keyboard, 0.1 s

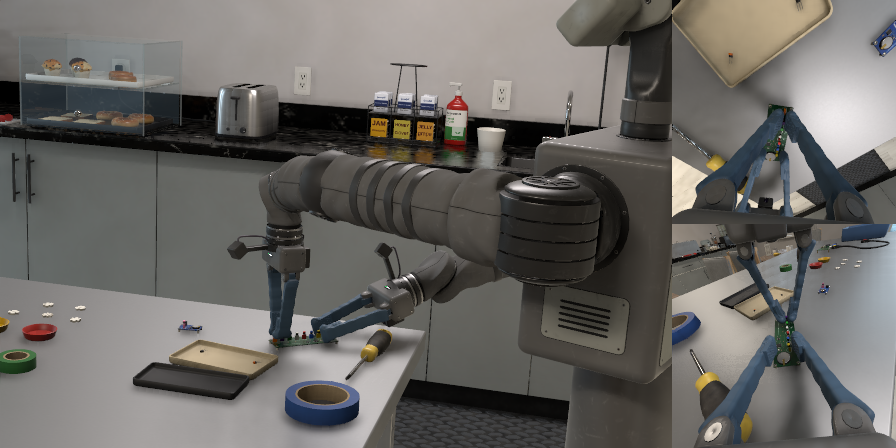R 8 590 1724, -86 32 -39, -42 0 91, 24. L -70 588 1698, 0 100 0, -40 0 92, 3. Camera 615, 1 22 97, 100 -5 0

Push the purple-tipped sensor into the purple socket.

L> f2
